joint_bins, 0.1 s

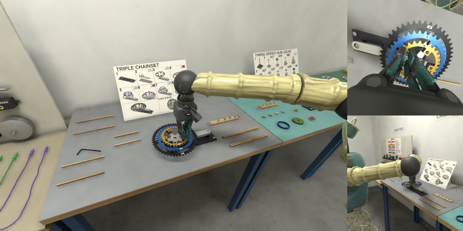R joints 104 33 85 115 -78 -88 60, 625 -11 936, 0 0 -100, -36 93 0, 8. Torso joints 519. Base. Camera 137 4 1383, 81 5 -59, 6 -100 0

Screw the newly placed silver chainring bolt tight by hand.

131 129 124 129 128 131 168 0 128 128 128 128
